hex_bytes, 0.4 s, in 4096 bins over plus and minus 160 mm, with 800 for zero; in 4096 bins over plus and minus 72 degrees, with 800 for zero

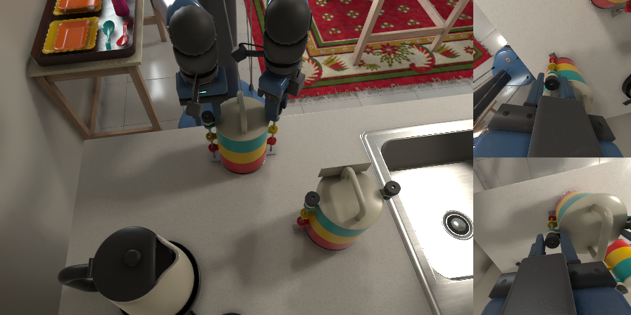R -79 542 430, 0 100 0, 99 0 13, 32. L 75 540 449, 0 100 0, -54 0 -84, 32. Base. Camera 724, -2 86 51, 100 3 0

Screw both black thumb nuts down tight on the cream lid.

8098027FB7FF8008BAD468058087FD8008008BED44800800800
